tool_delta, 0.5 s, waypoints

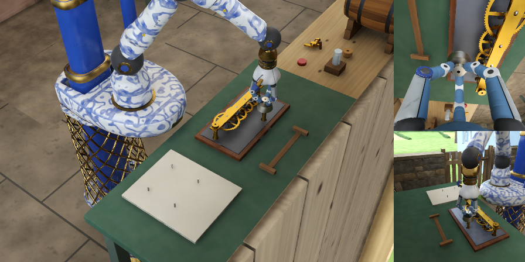R 195 1156 1320, 0 100 0, -50 0 87, 20, tips 0 -20 147, 15 9 147, -15 8 146. Base. Camera 2094, -3 70 71, 100 4 0

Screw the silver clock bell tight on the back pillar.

R500500500499500622485t500519491i479486487m520488487 B500500500
